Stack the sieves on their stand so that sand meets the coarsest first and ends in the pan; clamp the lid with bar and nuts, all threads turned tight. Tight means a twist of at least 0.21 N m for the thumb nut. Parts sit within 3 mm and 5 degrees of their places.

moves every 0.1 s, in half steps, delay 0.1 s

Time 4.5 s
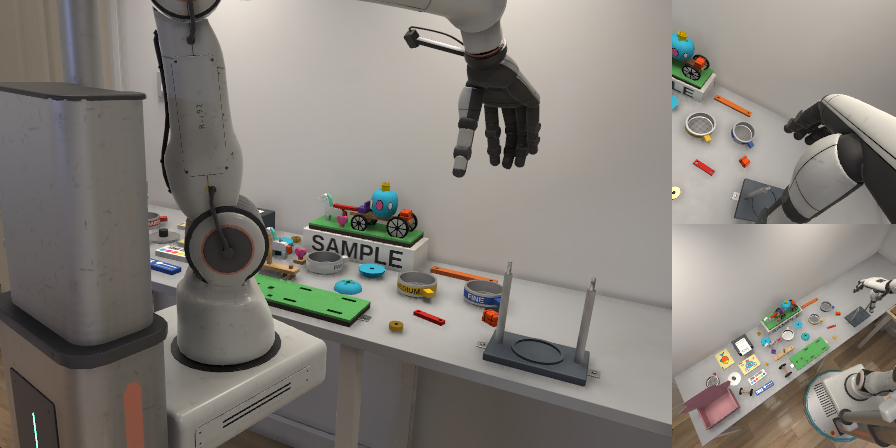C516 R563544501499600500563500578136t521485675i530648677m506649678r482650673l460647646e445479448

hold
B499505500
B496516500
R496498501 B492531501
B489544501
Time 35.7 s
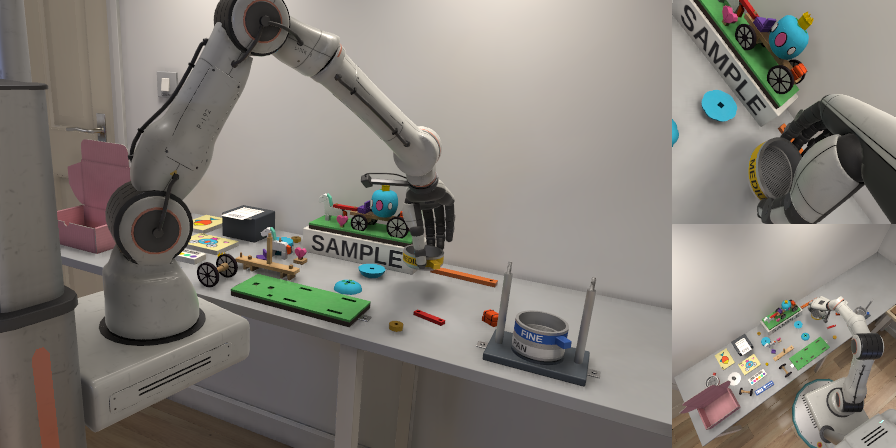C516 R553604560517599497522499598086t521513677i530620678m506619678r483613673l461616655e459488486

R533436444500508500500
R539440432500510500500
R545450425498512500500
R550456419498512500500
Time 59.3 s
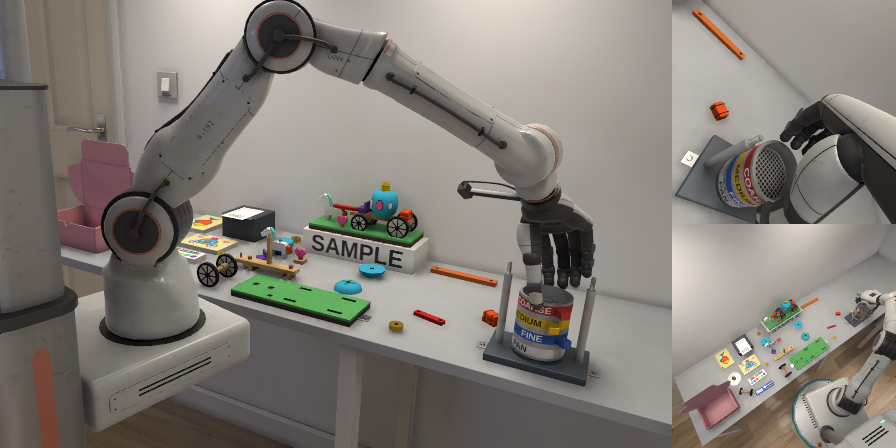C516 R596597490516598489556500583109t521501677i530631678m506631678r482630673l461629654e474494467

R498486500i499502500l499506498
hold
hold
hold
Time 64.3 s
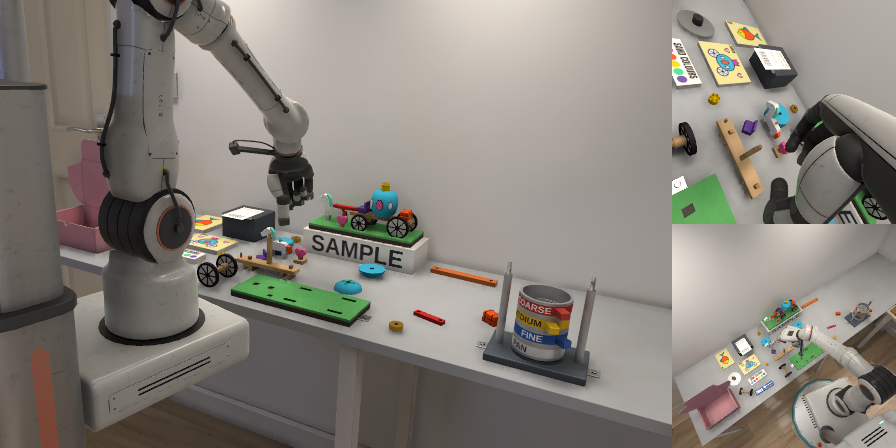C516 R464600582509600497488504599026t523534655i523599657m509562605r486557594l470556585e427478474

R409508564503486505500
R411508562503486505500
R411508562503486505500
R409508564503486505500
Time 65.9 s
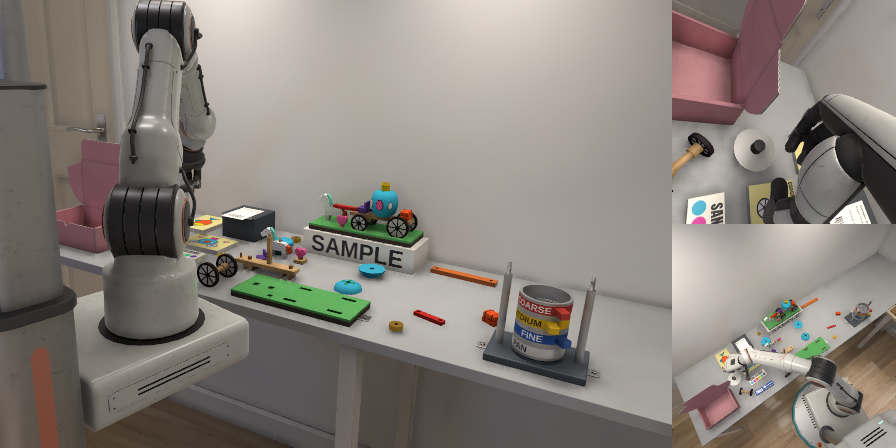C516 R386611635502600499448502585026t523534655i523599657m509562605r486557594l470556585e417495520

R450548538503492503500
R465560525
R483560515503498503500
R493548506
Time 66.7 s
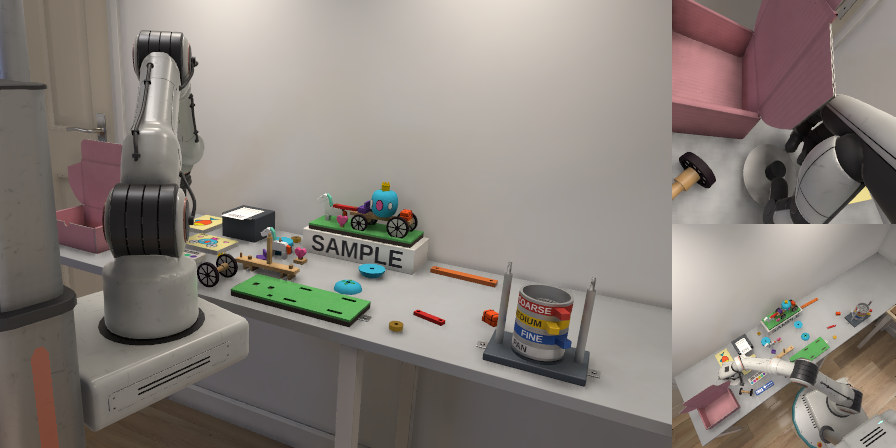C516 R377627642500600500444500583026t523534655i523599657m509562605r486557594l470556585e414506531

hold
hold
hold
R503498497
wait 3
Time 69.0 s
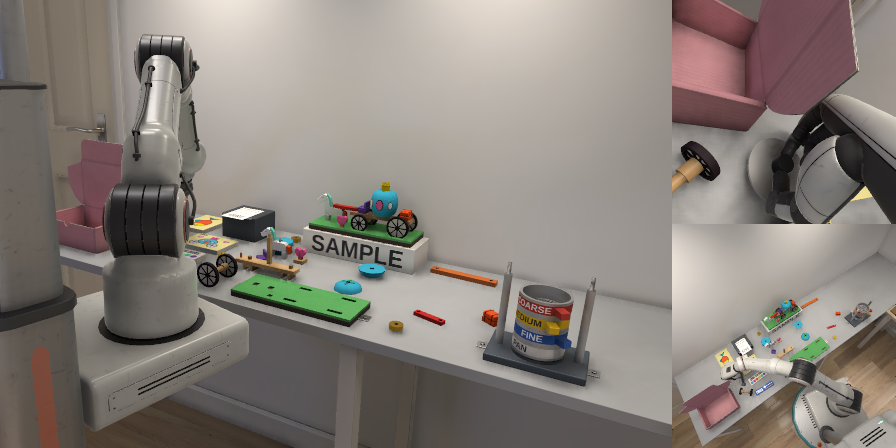C516 R378630641500600500444500583009t525543654i526584657m509562592r486558582l470558574e414506532

R521430484500502500500r499502498
R537430474500504500500
R552442460500504500500
R568456450498506500500m500501499r500502499
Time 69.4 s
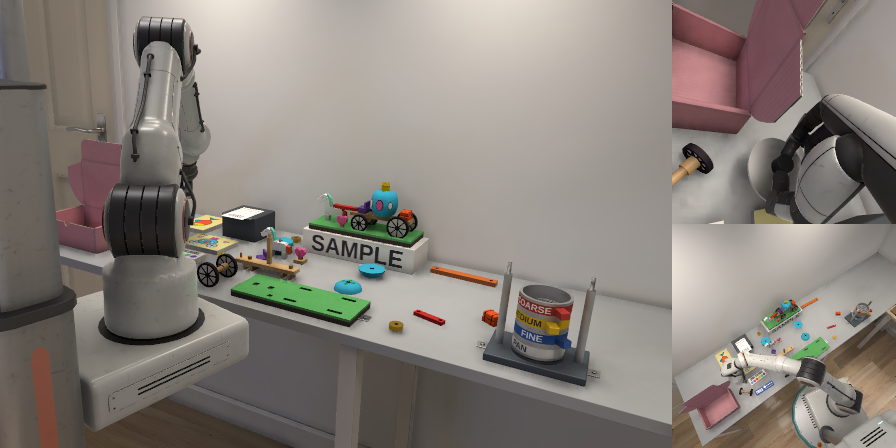C516 R385616636500600501446499584009t525543654i526584657m509563590r486560580l469559573e418497522

R582466442498508500500
R588474439498508500500
R591476436498506499500
R591476436498506499500
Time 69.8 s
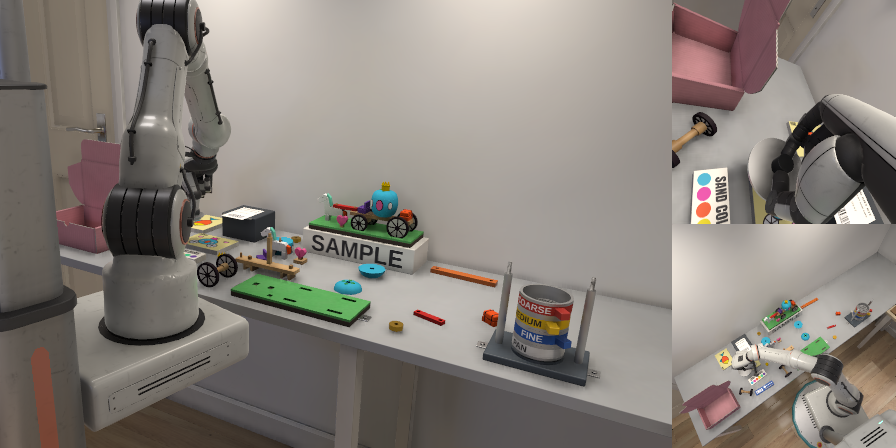C516 R403610624499600501451499587010t525543654i526584657m509564589r486561580l469559572e424489510

R589478436498508499500
R589478436498508499500
R589478438498508499500
R593478435498508499500
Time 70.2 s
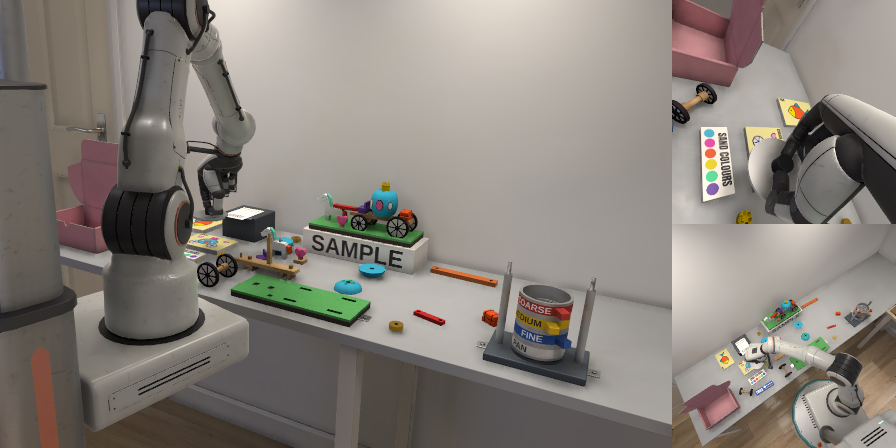C516 R422605611499600502457498590010t525543654i526584657m509564589r486561580l469559572e428483497

R593478435498508499500
R591476436498508499500
R591476436496508499500
R589478436496508499500
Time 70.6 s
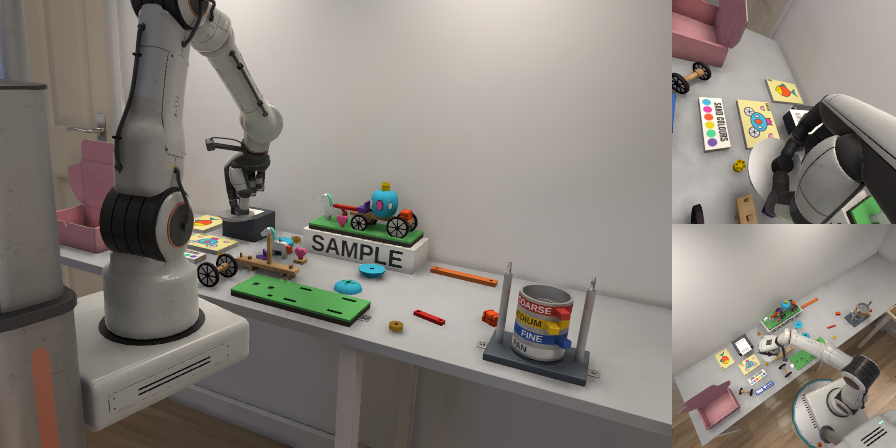C516 R442600597499600502462498593010t525543654i526584657m509564589r486561580l469559572e430480485

R591478438498508499500
R591478438498508499500
R589478438498506499500
R591478436496508499500
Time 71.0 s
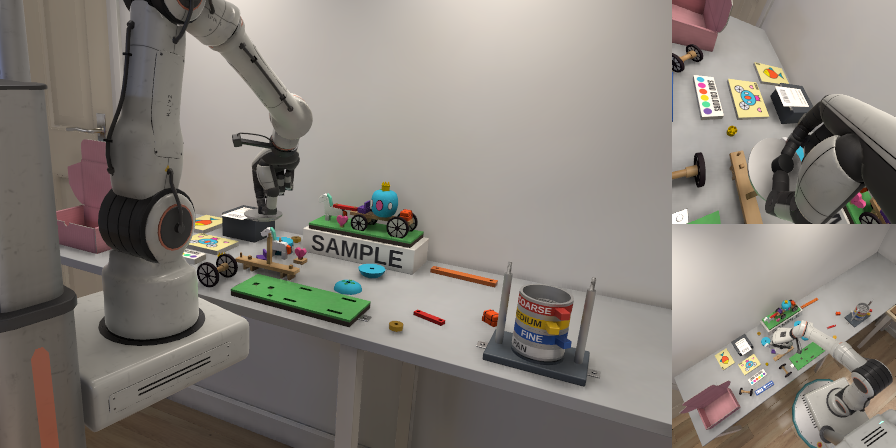C516 R461595584499600502468497595010t525543654i526584657m509564589r486561580l469559572e430479477

R589476436496508499500
R589476438498508499500
R591476438498508499500
R589478438496508499500
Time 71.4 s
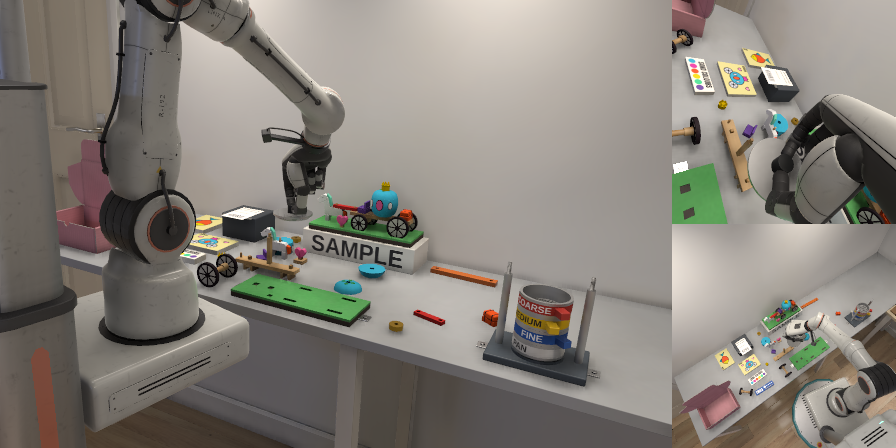C516 R480590571499600502474497596010t525543654i526584657m509564589r486561580l469559572e430479474

R591478438496508499500
R591478438498508499500
R591476438498508499500
R591476436498508499500
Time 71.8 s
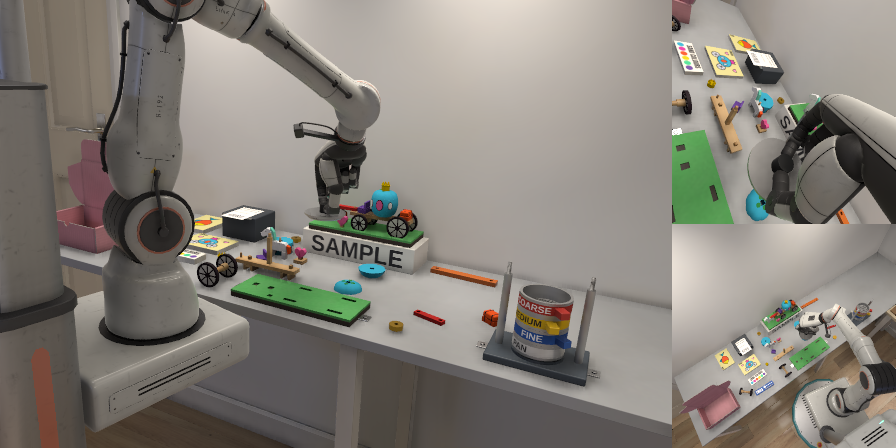C516 R500585558499600502480498598010t525543654i526584657m509564589r486561580l469559572e433479473

R591476438498508499500
R589476438498508499500
R591476438496508499500
R591476438498508499500
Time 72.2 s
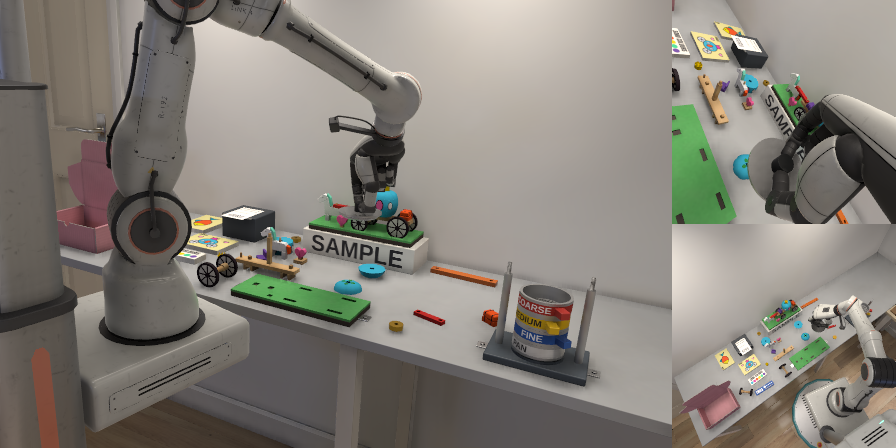C516 R519580544500600502485498599010t525543654i526584657m509564589r486561580l469559572e440480474

R589476438498508499500
R591476438498508499500
R589478438498508500500
R589476438498508500500
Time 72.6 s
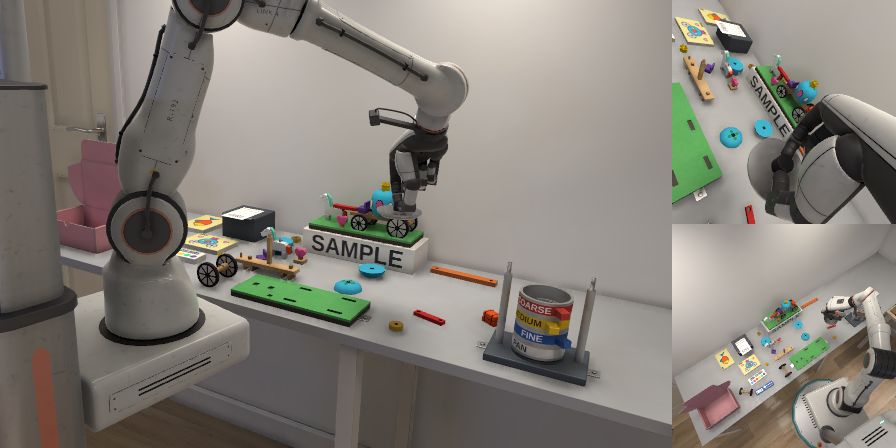C516 R539575531499600502491498600010t525543654i526584657m509564589r486561580l469559572e450482474

R588476439498508499500
R588476439500508498500
R588476439500508498500
R586476441498508499500
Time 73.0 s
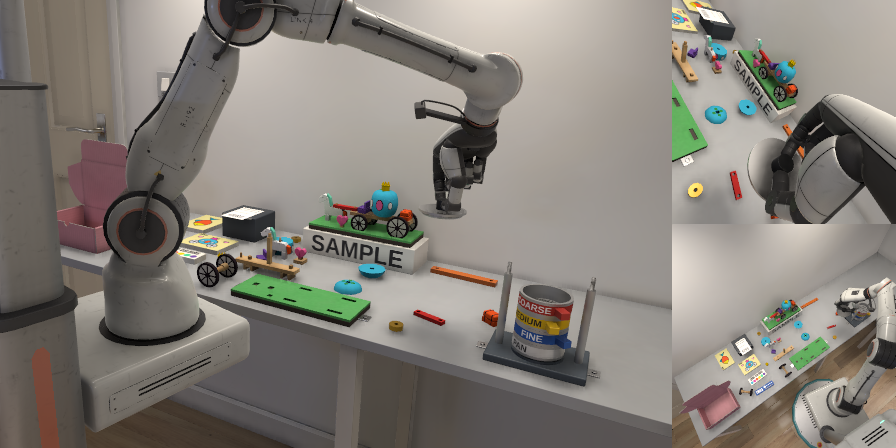C516 R558570518499600502497498600010t525543654i526584657m509564589r486561580l469559572e463488472

R586476441498508499500
R584480441500508498500
R580486442500508498500
R574494448500508498500
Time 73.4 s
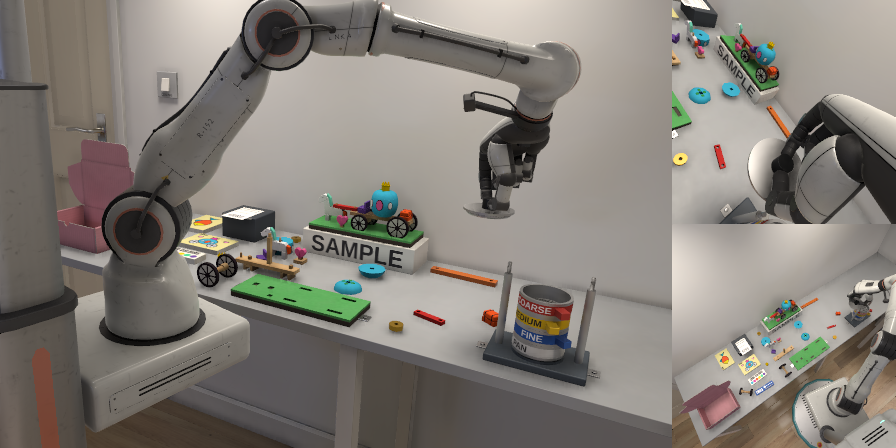C516 R577566505499600502503498600010t525543654i526584657m509564589r486561580l469559572e478496468

R567504454500506498500
R558516460500506498500
R553528464500506498500
R544538470500504498500
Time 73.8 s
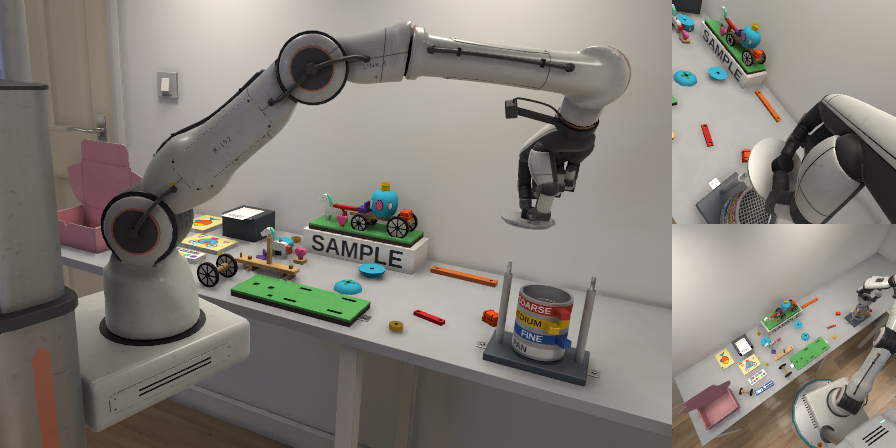C516 R590570496499600502508498600010t525543654i526584657m509564589r486561580l469559572e490508465

R539548474500504498500
R529560478
R521568484500502498500
R514576490
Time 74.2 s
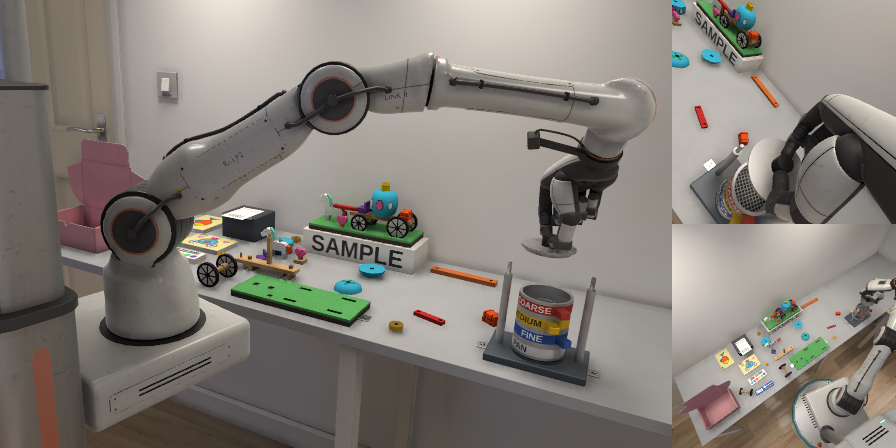C516 R598583491499600502510498600010t525543654i526584657m509564589r486561580l469559572e497516463

R507578494
R501560498
R498538499
R498518500
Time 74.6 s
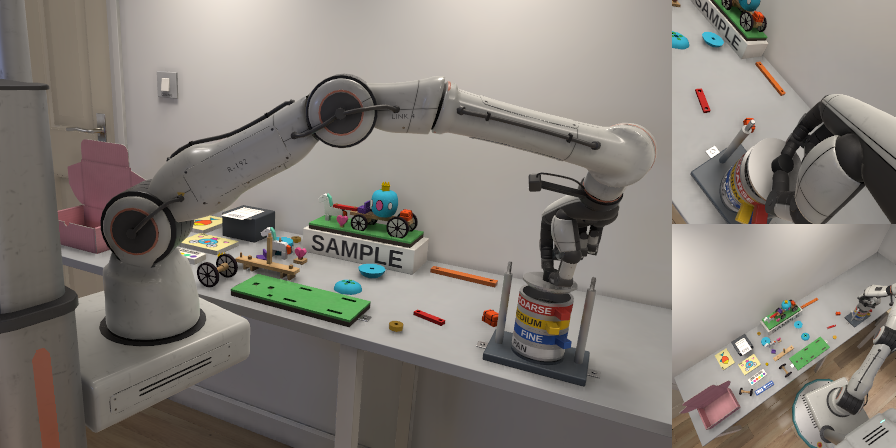C516 R599597490499600502510499599010t525543654i526584657m509564589r486561580l469559572e499519462

hold
hold
hold
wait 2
R494496501
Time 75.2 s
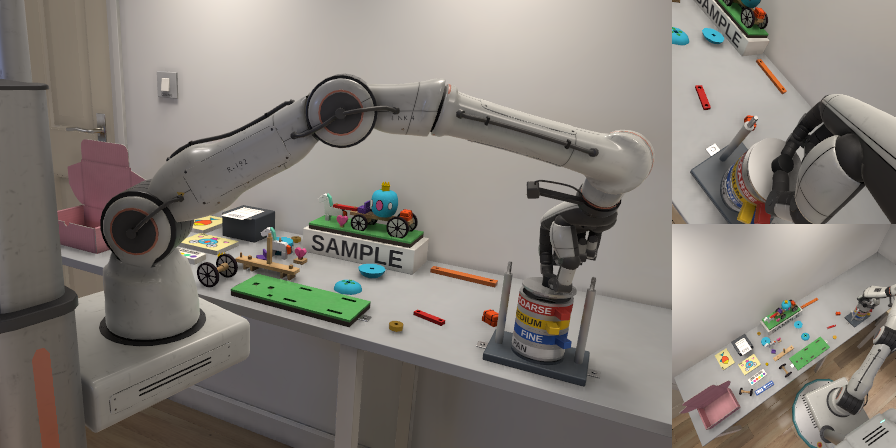C516 R599598490500600502510499599010t525543654i526584657m509564589r486561580l469559572e498519462

hold
hold
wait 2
R496500501501500498500
R496502501503500497500
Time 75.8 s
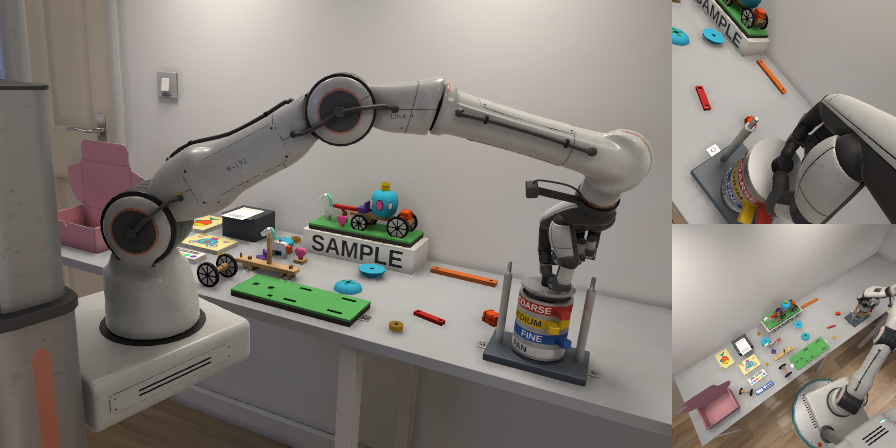C516 R599598490500600502510498599010t525543654i526584657m509564589r486561580l469559572e498518462

R496502499504500499500
R498504499
R498506500t503510497
R498508500
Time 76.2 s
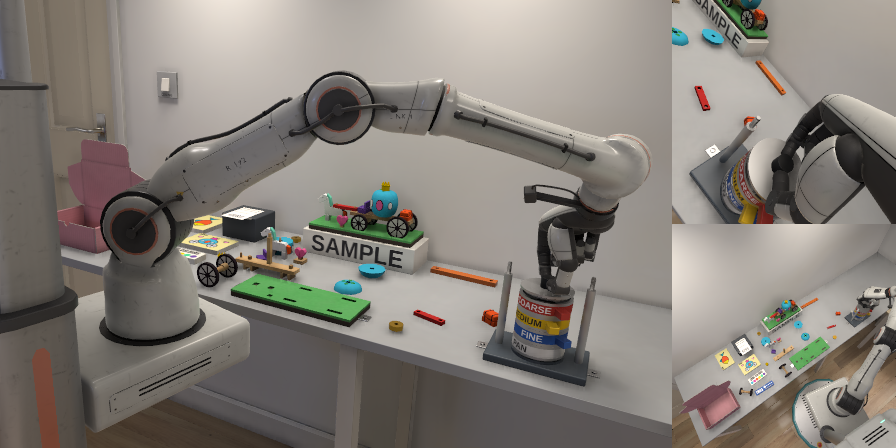C516 R599599491501600504510496599010t525543654i526584657m509564589r486561580l469559572e498519462

R498508499
R498506499
hold
R496500501
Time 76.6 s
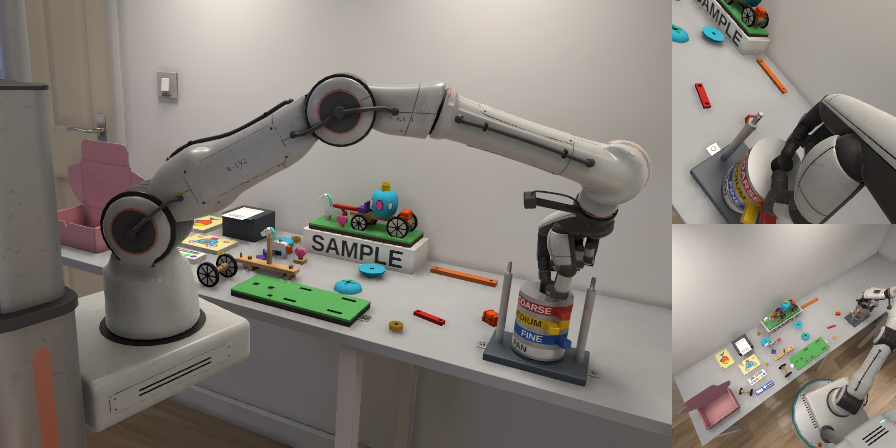C516 R599601491501600504510496599010t527543654i526584657m509564589r486561580l469559572e498519462

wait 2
Rt500507498i501492496
R498498499t500502499i500497499
R498496499t500499500i500501500
R498494500t500499500i500501500
R498484500t500498500i500502500
R497472503t500498500i500502500
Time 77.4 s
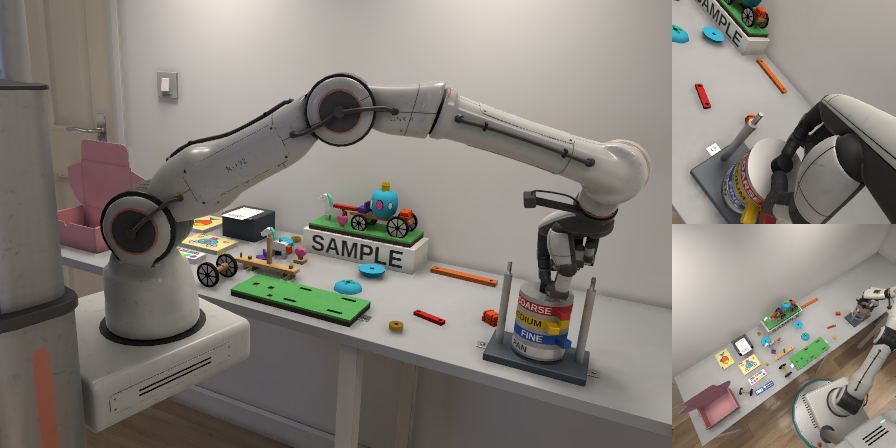C516 R599600491500600503510496599013t526541655i525586657m509564589r486561580l469559572e498519462

R496454509500502500500t500495500i500507500m500499503r500499502l500499502
R495444520500504500500t498493500i499510499m500499508r500500505
R491452539500506500500t498496500i499508499m500497511r500498505l501497507
R488474557500506500500t498500500m500498510r500495506l501498505
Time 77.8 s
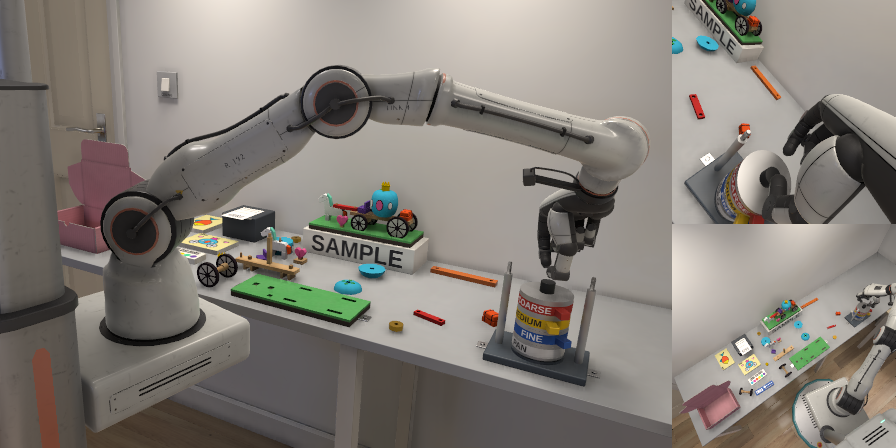C516 R598590495501600504513496599023t525535654i524595656m509562596r486560584l469557575e496515464

R487500578500508500500m500500508r500497508
R485518588500510500500m500501505l501498504
R485530597500512498500m500501503r500501505l501498504
R484534599500512498500m500500502r500500503
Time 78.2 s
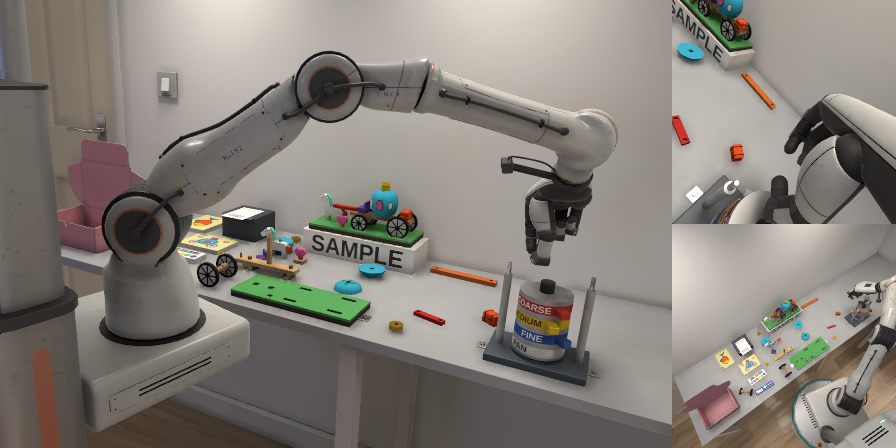C516 R596593513500600503520497598021t524537654i524596656m509562604r486557592l470554581e492510472

R484534601500512498500l500500502
R484534601500512498500l500501502
R484534601501512498500
R484534599501512498500
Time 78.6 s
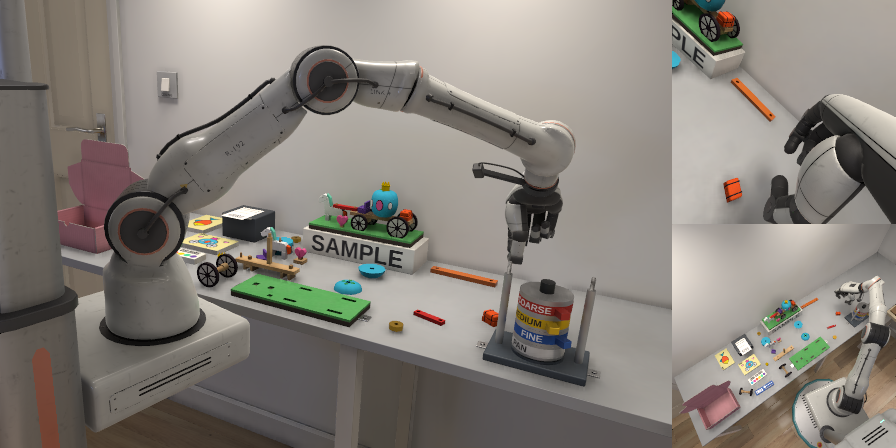C516 R593601535500600502529499596021t524537654i524596656m509562605r486557594l470555584e490510481

R484534599501512498500
R484534601501512498500
R484534601500512498500
R484534601500512498500
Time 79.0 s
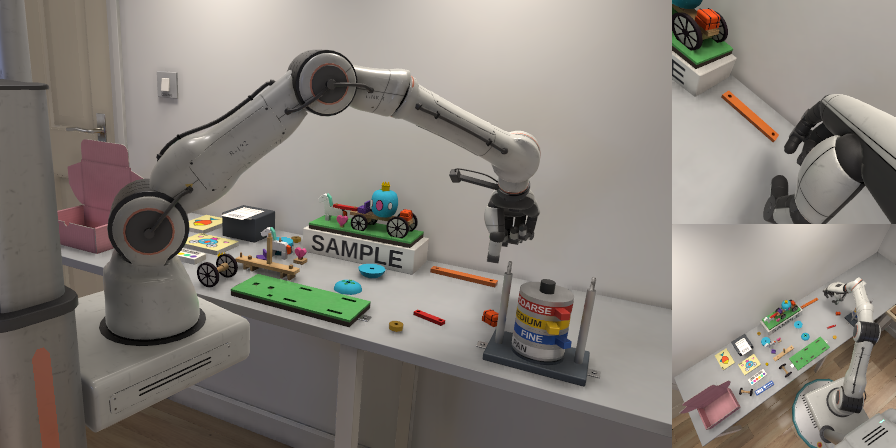C516 R590609557499600501537500593021t524537654i524596656m509562605r486557594l470555584e489512491

R485534603501512498500
R486536600501512498500
R485536597501512498500
R486540590501512498500
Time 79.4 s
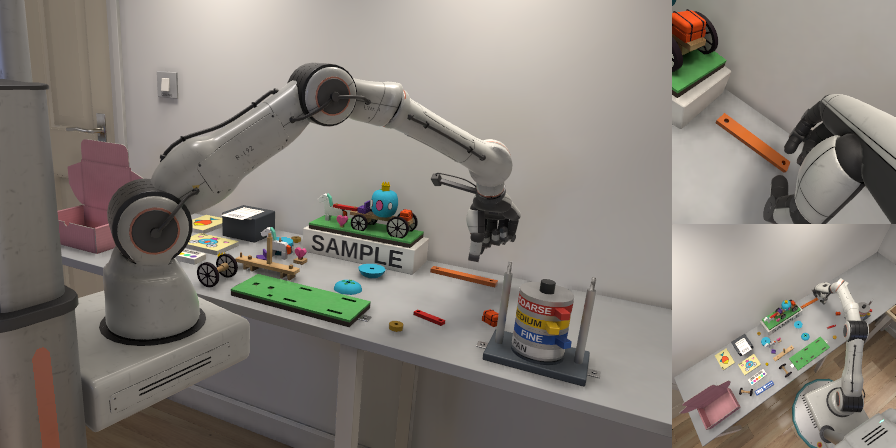C516 R587617578499600500545500589021t524537654i524596656m509562605r486557594l470555584e490518501

R489550571501508498500
R495558547501506498500
R498552523
R498536509
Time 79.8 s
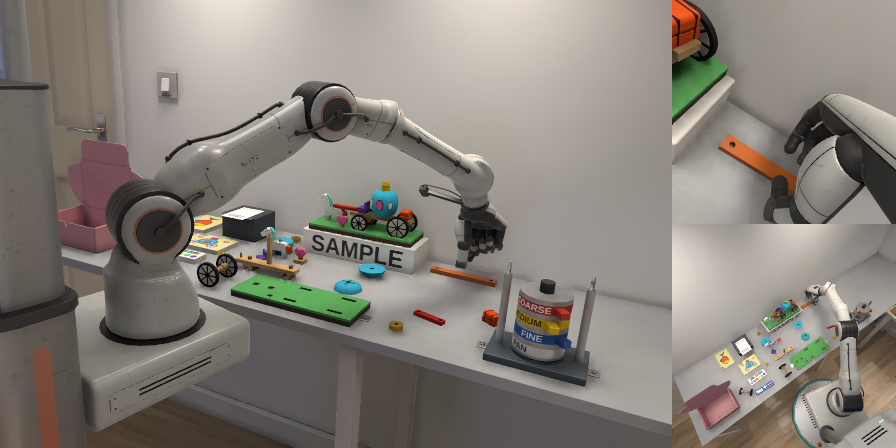C516 R585629590499600500550501587021t524537654i524596656m509562605r486557594l470555584e491526508

R500516500
hold
R500500498
hold
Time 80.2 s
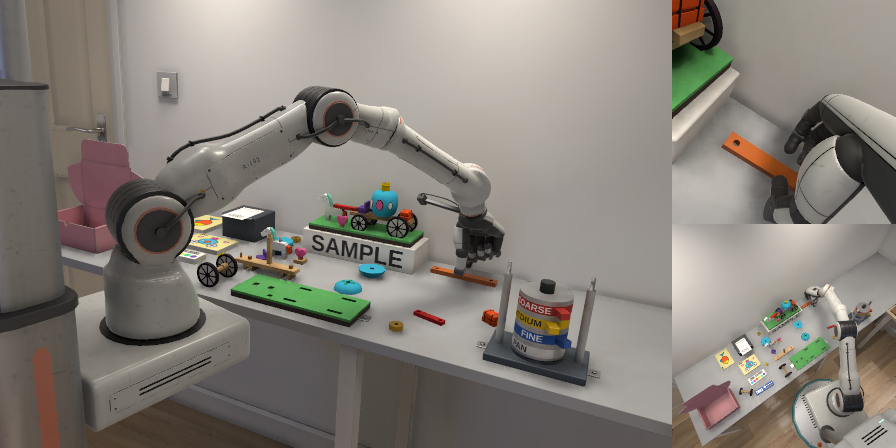C516 R585631590500600500550500587021t524537654i524596656m509562605r486557594l470555584e491526508

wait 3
R500498498
hold
hold
R498498499
hold
R498504499t500505500i500495500
R498514499t500511500i501489500
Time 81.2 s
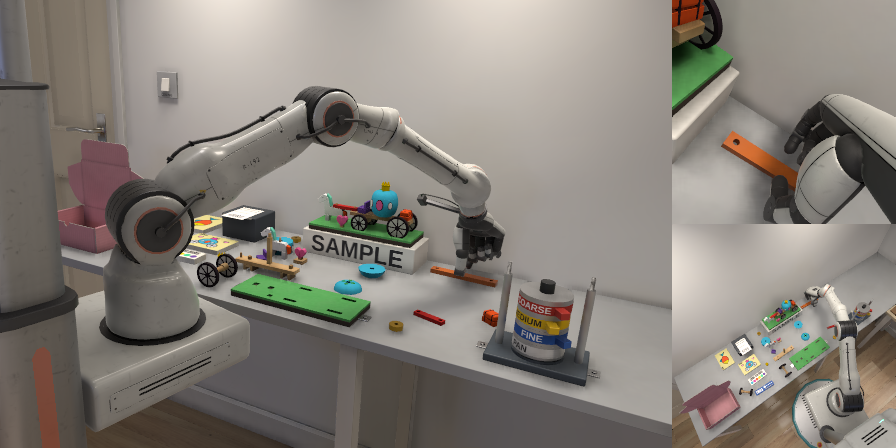C516 R585632590500600500550500587020t524538654i524596656m509562605r486557594l470555584e491527508

R496522499498500500500t500511500i501488500
R498524500t500508500i501490500
R500516500t500501500
R500510498t501497498i501497498m500500499r500500499
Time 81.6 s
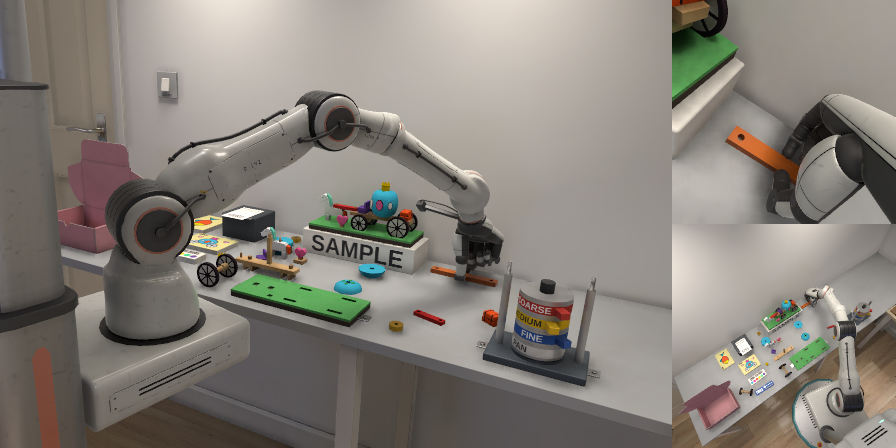C516 R585636590500600500550500587007t524545655i525586657m509562605r486557594l470555584e492529509

Rt501502497i501493496m500500496r500500496l501501497
Rt501507496i502491495m500499495l501501496
R498502499m500500495r500500496
Rt501511497i501490497m500500495r500500496l501501496
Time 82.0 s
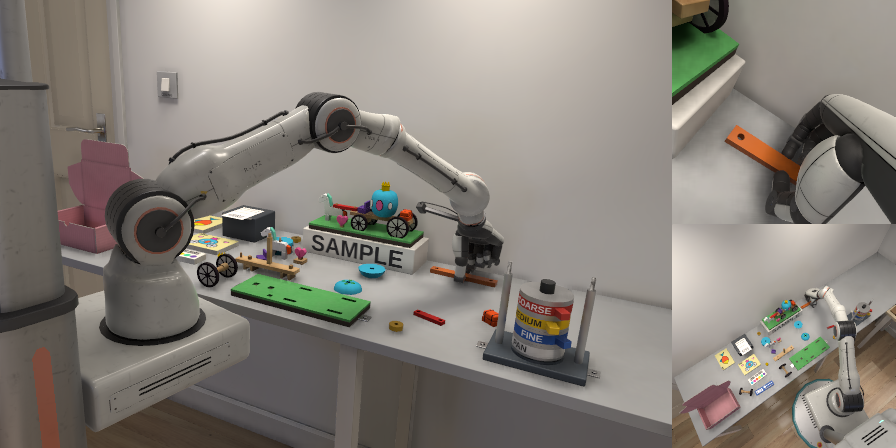C516 R585637590500600500550500587008t524543653i526584655m509561600r486557590l470556581e492529509

Ri501490497m500500495r500500496
Rm500500496r500501496l501501497
Rt501511496m500500496r500501496l500501497
R499494496m500500496r499501496l500501497
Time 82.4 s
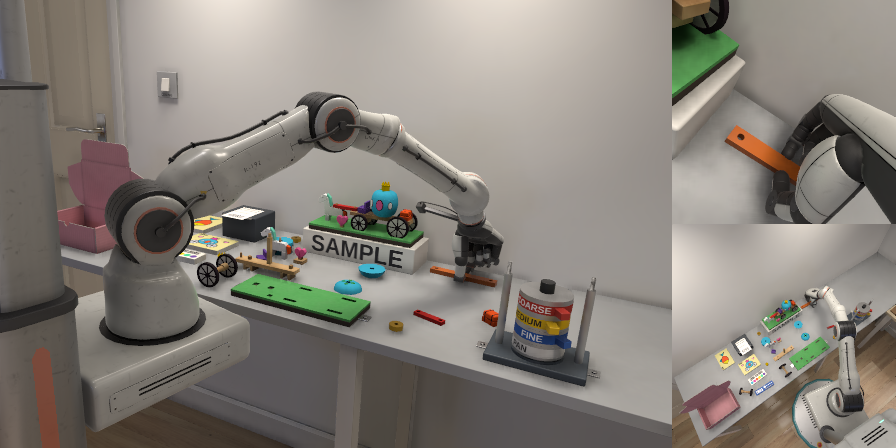C516 R585636590500600500550500587008t524543654i526583656m509561595r487557585l470557577e492529509

R499482496
R499460488m500501497r499501497l500501497
R502436475
R505430453500498498500
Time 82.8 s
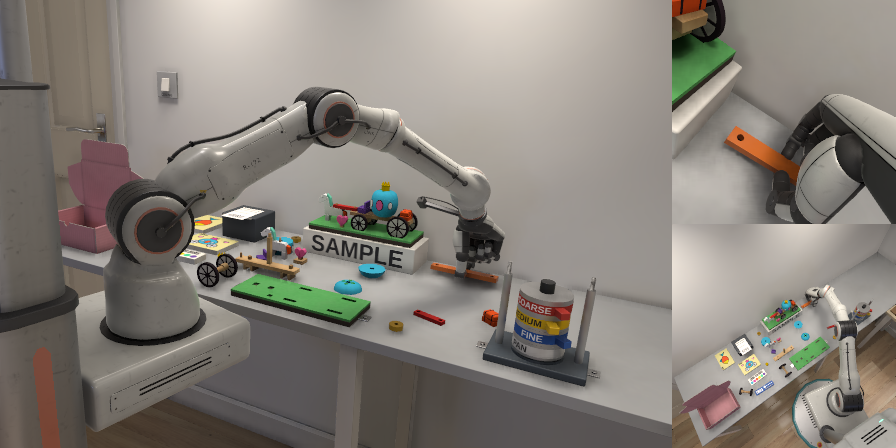C516 R585629587500600500550500587008t524544654i525583656m509562591r486558581l469559573e491524507

R507438430m500502498r500502499l500501499
R511446413
R511448406500498502500
R510450402r499502499
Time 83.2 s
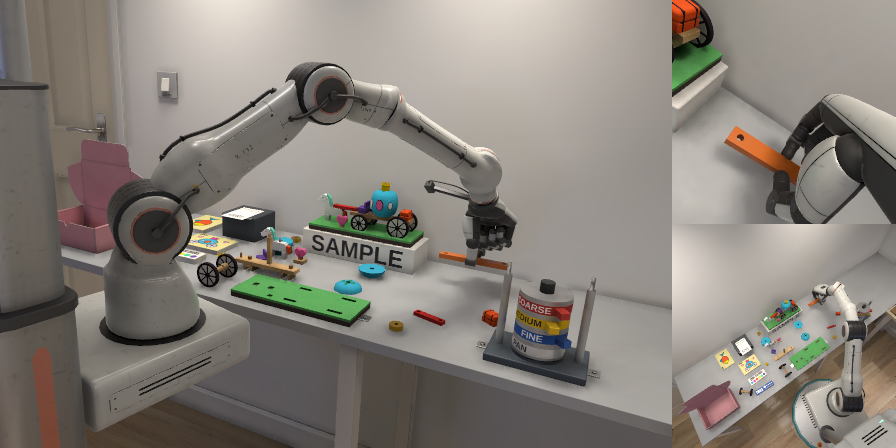C516 R588617570501600500549499587009t524544654i525583656m509564589r486560580l469560572e488514498

R510452402
R512452402
R512452402499498502500
R512448402
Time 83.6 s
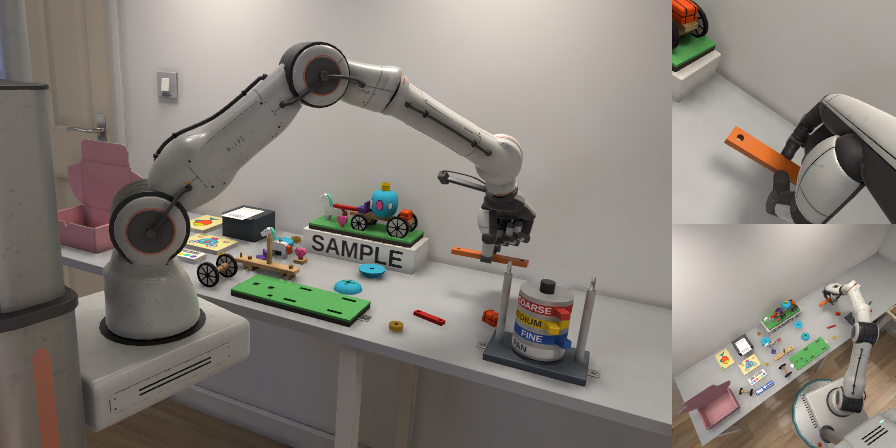C516 R591607550501600501548499588009t524544654i525583656m509564589r485561579l469560572e486507487

R511450404498498500500
R510450402498498500500
R510450402
R512450402499498502500
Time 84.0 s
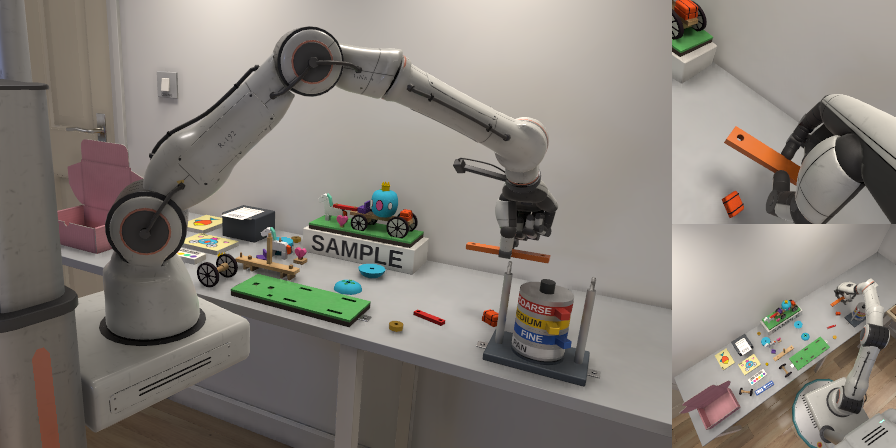C516 R593597529502600501547499588009t524544654i525583656m509564589r485561579l469560572e483502479

R512450402
R511452404
R510450402498498500500
R511452404
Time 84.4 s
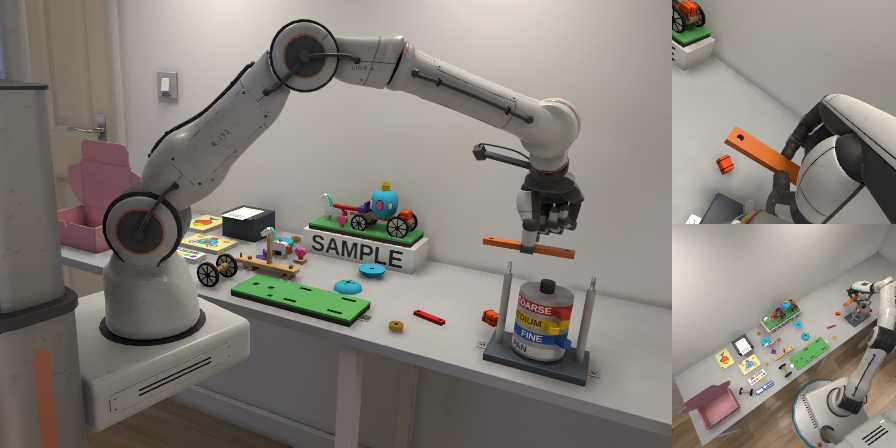C516 R596587509501600501546499589009t524544654i525583656m509564589r485561579l469560572e483501471

R511456406
R509476421
R507504445500498502500
R502526467
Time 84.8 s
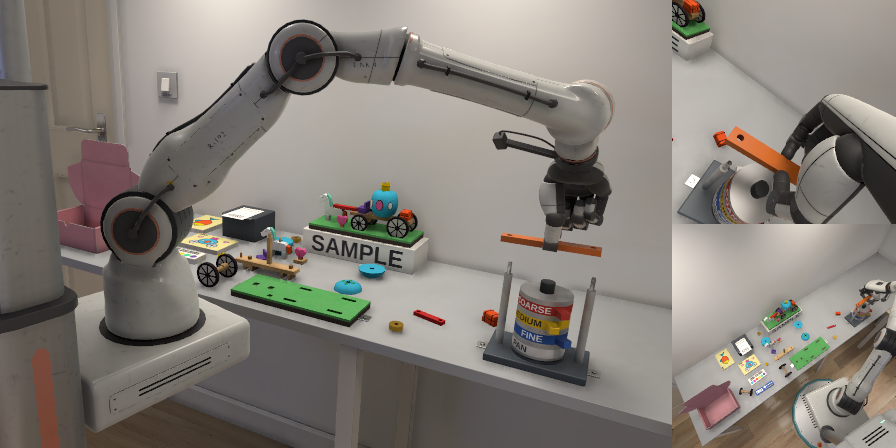C516 R599582492501600501545498589009t524544654i525583656m509564589r485561579l469560572e485503464

R500534484
R499522496
hold
R496498501
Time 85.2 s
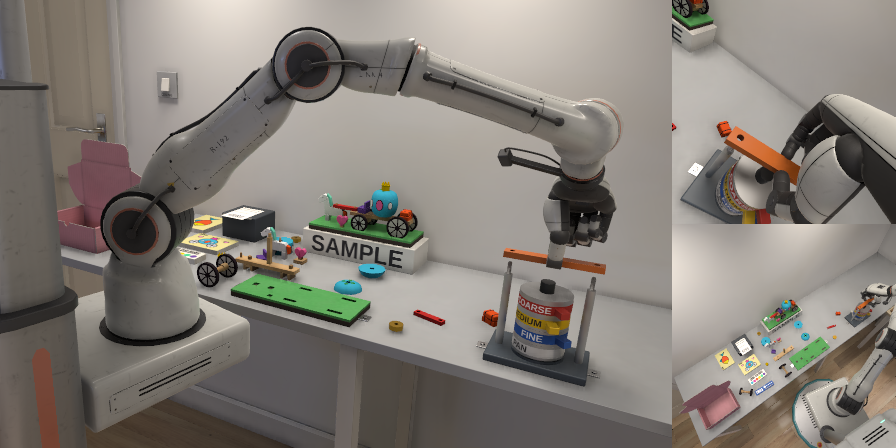C516 R599588490501600501545499589009t524544654i525583656m509564589r485561579l469560572e486504463

hold
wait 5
R496498501
R496504499504502499500
R496508499506502499500
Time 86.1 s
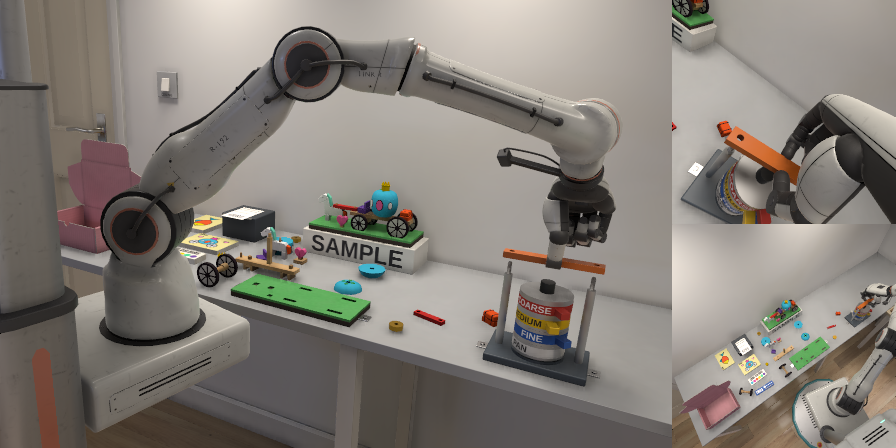C516 R599588490501600501545499589009t524544654i525583656m509564589r485561579l469560572e486504463

R498508499
R496506501
R496506499
R498506499
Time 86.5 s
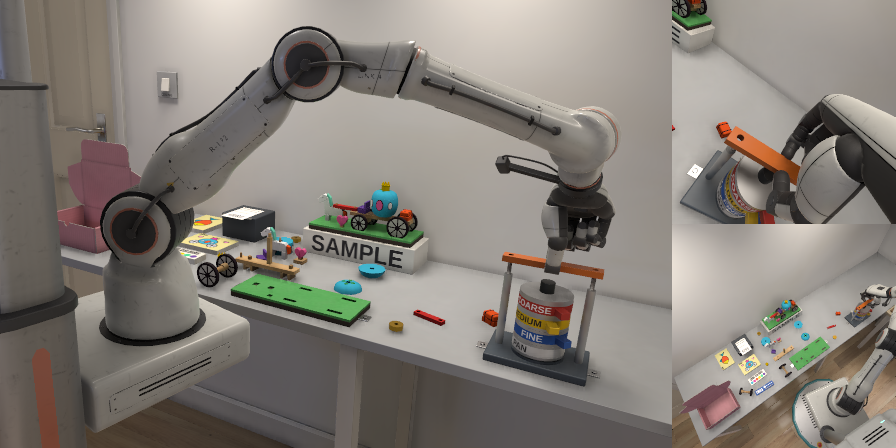C516 R598590490501600503546496589009t524544654i525583656m509564589r485561579l469560572e486504463

R498506499
R498508500
R498508500
R498508500
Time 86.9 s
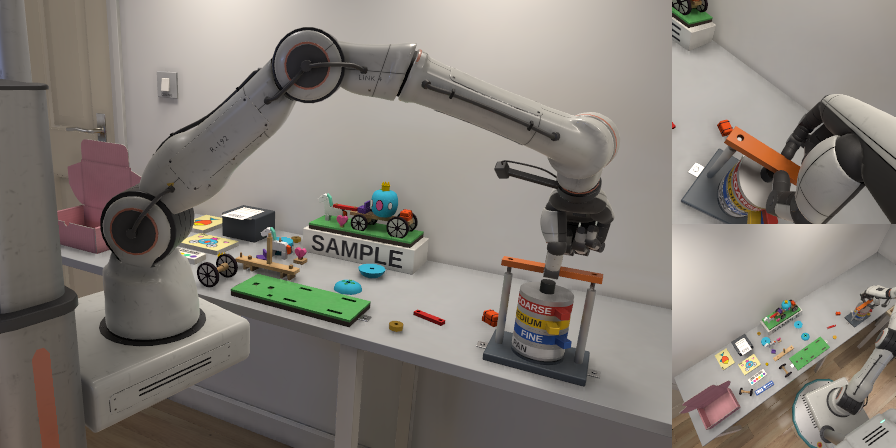C516 R599592490501600503546497589009t524544654i525583656m509564589r485561579l469560572e487504463

R498506500
R496506501
R496506499
R498506499
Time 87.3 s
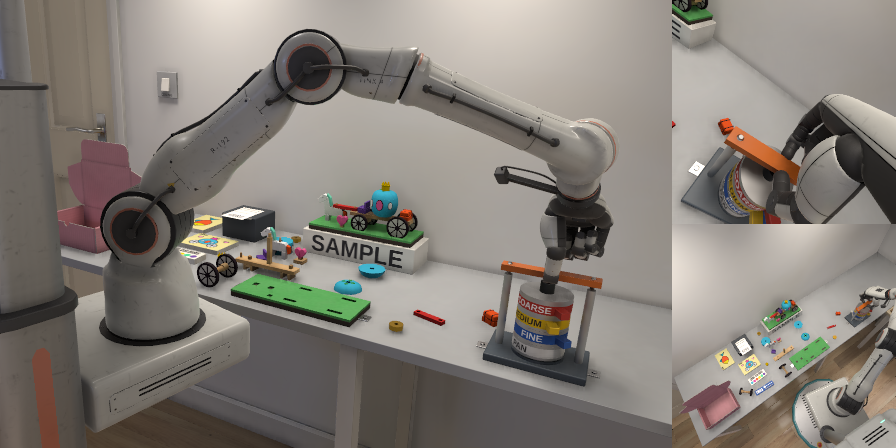C516 R598594490501600503546496589009t524544654i525583656m509564589r485561579l469560572e487505463

R498506499
R498506500
hold
hold
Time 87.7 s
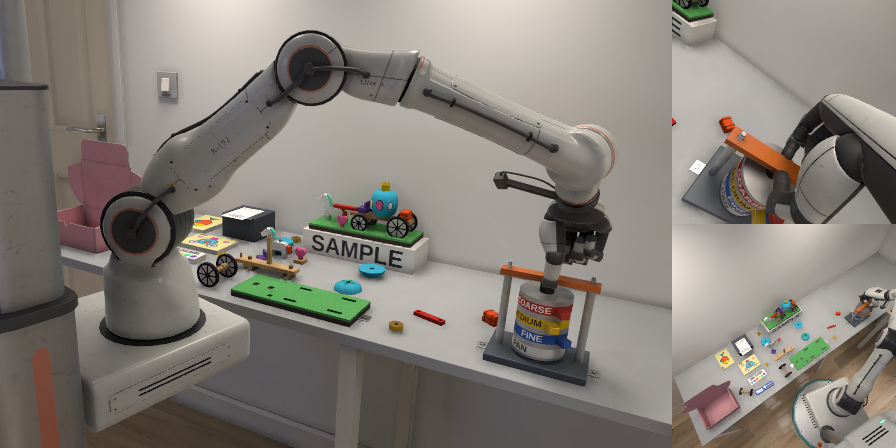C516 R599596490501600503546496589009t524544654i525583656m509564589r485561579l469560572e487505463

Rt501508498i501492496
R496496499t500503499i500497499
Rt500499500i500501500
R498494500t500499500
R498484500t500498500i500502500
R494472501t500498500i500502500
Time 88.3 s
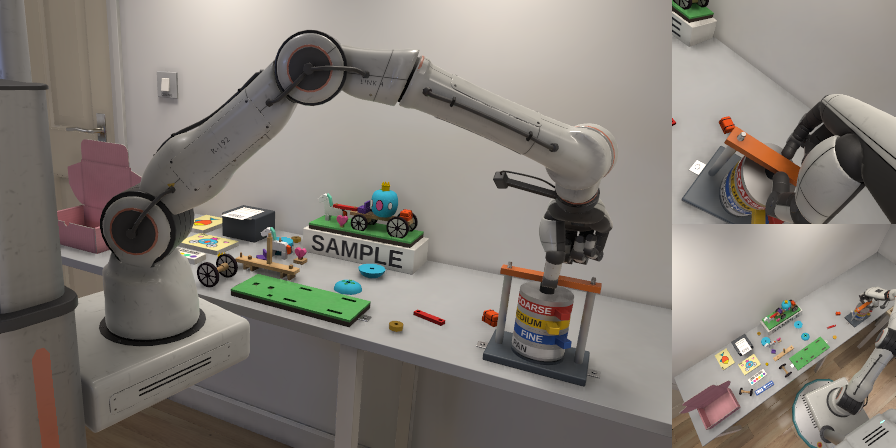C516 R599595490501600503546496589012t524542654i525585657m509564589r485561579l469560572e487505463

R486454503t500494500i499507500m500499502r500499502l500499502
R479446507t499490501i498513500m500499508l500500504
R462454514t499492501m500499508r500497508l500498505
R445470518t500497500m500500509r500498506l501497508
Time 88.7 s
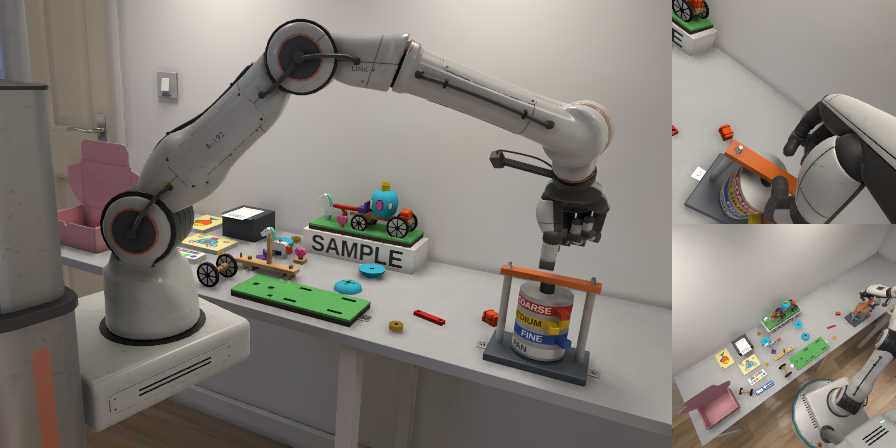C516 R594585492502600503546496589026t523533655i524597657m509563596r485559583l468559576e481500464

R428494525498500500500m500500508l501498505
R415512530m500499507r501498505l501500504
R407526534m500499505l501500502
R406528534499498502500r500499504l501500502
